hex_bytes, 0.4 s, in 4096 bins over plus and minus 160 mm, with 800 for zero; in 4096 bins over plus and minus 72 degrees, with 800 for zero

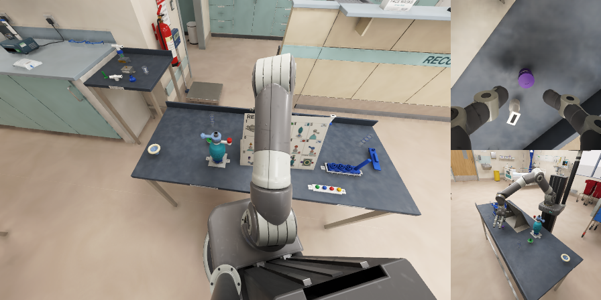R 263 690 699, -3 100 4, -56 -5 83, 45, tips 0 -35 176, 30 124 158, 0 33 178, -30 125 157. Base. Camera 781, 0 82 57, 100 0 0

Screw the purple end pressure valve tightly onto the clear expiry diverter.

80B8108D0800800800B3A800800800800800800800800800800800800800800800
